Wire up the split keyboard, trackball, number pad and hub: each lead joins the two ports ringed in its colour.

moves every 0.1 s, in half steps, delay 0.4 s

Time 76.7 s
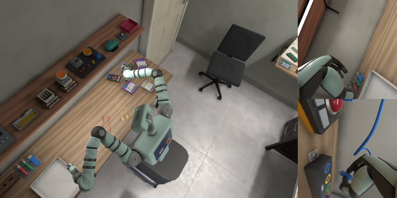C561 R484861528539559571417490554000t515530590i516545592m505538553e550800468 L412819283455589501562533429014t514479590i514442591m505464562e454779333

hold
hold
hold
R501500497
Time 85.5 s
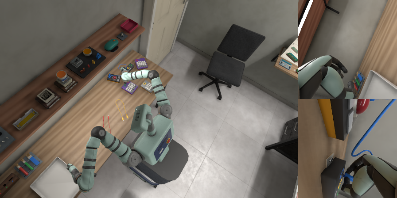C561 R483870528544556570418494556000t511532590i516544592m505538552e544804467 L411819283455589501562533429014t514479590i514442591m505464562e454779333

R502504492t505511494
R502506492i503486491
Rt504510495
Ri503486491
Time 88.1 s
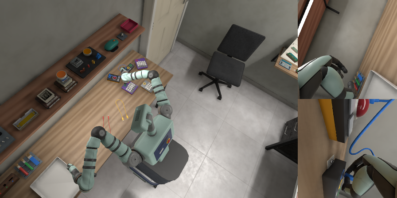C561 R483871527544556570418493557000t511532590i515546593m505538552e543804467 L412819283455589501562533429014t514479590i514442591m505464562e453779333

R502498496
R503490498
R503482498
R503474498
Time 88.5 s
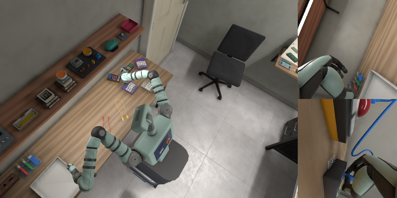C561 R483871527544556570418494557000t510532590i516546592m505538552e543805467 L412819283455589501562533429014t514479590i514442591m505464562e453779333

R503470498t502506498i502491494
R502472499t502504499i501494496
R500482500i501494497
R502492499
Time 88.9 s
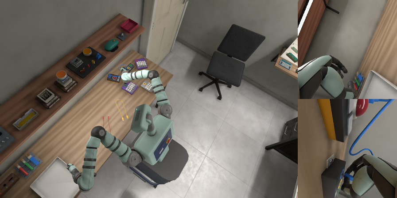C561 R483870527544556570418494556000t511531590i516545592m505538552e544804467 L411819283455589501562532429014t514479590i514442591m505464562e454779333

Rt502505498
hold
hold
R493478488
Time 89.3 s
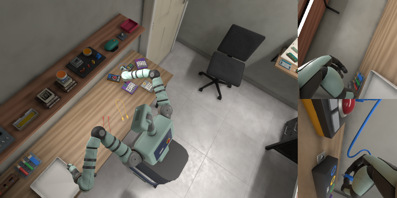C561 R483865527544556570418494556000t511530591i516544592m505538552e545801466 L412819283455589501562533429014t514479590i514442591m505464562e454779333

R484460475498502504500
R470446455491506513500
R457442439487512520500
R450448432483516525500
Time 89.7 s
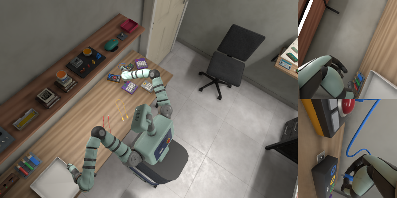C561 R483865527544556570418494556000t511530591i516544592m505538552e545801466 L412819283455589501562533429014t514479590i514442591m505464562e454779333

R448460431481516526500
R448468431481516526500
R449474430481516526500
R451480429481514526500
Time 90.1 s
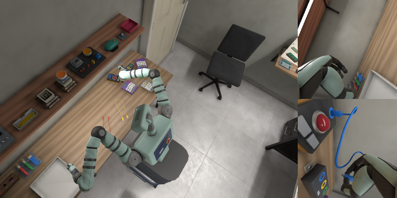C561 R477855518542564565421490561000t511530591i516544592m505538552e544795463 L412819283455589501562533429014t514479590i514442591m505464562e454779333

R451484429481514526500t502506498m500500501
R449490430481516526500
R449494430482516528500t502507497i501493495
R450498432482516528500t503508497i502492495
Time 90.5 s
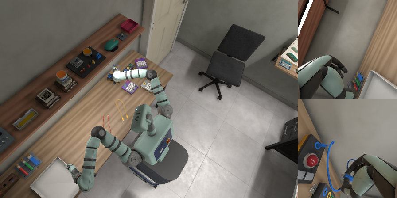C561 R464849502535580549432485572000t511530591i516544592m505538552e537792459 L411819283455589501562533429014t514479590i514442591m505464562e454779333

R450500432481514526500t505510496i502491495
R450504432481514526500t505510495i502490494
R452508431482514528500t504511494
R453514433482516528500t504511494
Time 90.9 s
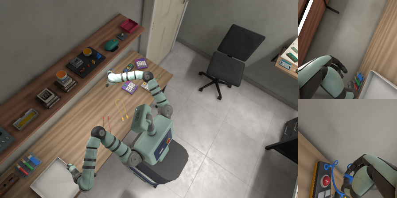C561 R452847486522592534444484581000t511530591i516544592m505538553e530792454 L411819283455589501562533429014t514479590i514442591m505464562e454779333

R453518433479516527500
R453524433479514527500i502489493
R452532435482514528500
R455542436482514528500
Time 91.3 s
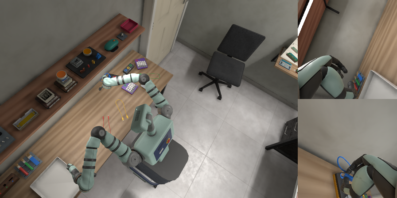C561 R440849470506598518457486589000t512531590i516544592m505538553e522795449 L411819283455589501562533429014t514479590i514442591m505464562e454779333

R456552438481514526500
R463564448485512521500
R472574459489508516500
R484570475494504509500
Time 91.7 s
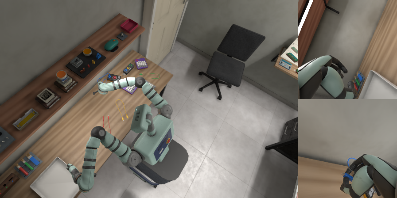C561 R428855455487599504470492595000t513531590i516544592m505538553e515801445 L411819283455589501562533429014t514479590i514442591m505464562e454779333

R496558490
R503540498t503508496i502492495m500500499
R504524500t502505498i501495497
R503508501t501502499i501498499m500501500
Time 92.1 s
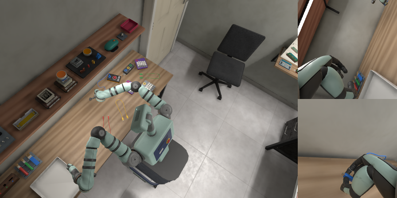C561 R419869443472596495480499598000t513531590i516544592m505538553e508812441 L411819283455589501562533429014t514479590i514442591m505464562e454779333

R503500501t500499500i500501500m500500501
Rt500499500i500501500
Rt500498500i499501500
Rt500498500i499502500
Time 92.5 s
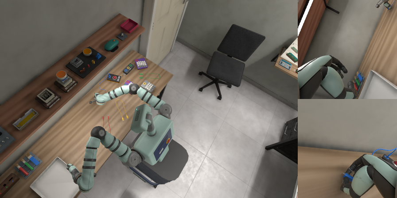C561 R418879441471595494481500598000t513530590i516544592m505538552e506818440 L411819283455589501562533429014t514479590i514442591m505464562e454779333

Rt500494500i499507499m500500501
Rt501489501i499513499m500499504
Rt501492501i499510499m500499506
Rt501497500m500499506
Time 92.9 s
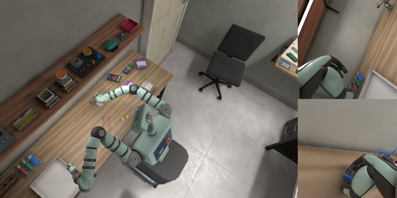C561 R418880441471595494481500598001t512528591i516546593m505538553e506818440 L411819283455589501562533429014t514479590i514442591m505464562e454779333

Rt501501499m500500505
hold
R503494501m500500502
R503484501
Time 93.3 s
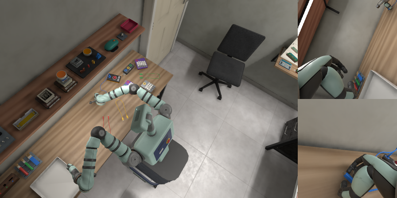C561 R418880441471595494481500598014t513520591i514557592m505537557e506818440 L411819283455589501562533429014t514479590i514442591m505464562e454779333

R506476501499500503500
R518478503497494511500
R528484504495488522500
R534488505491488527500e552508564
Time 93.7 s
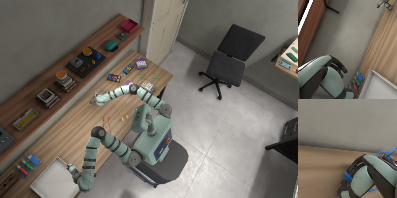C561 R418880441471595494481500598014t514521590i514558592m505537562e506818440 L411819283455589501562533429014t514479590i514442591m505464562e454779333

R534488505490488525500
R534488505490486525500
R534490505491486527500
R534490505491486527500
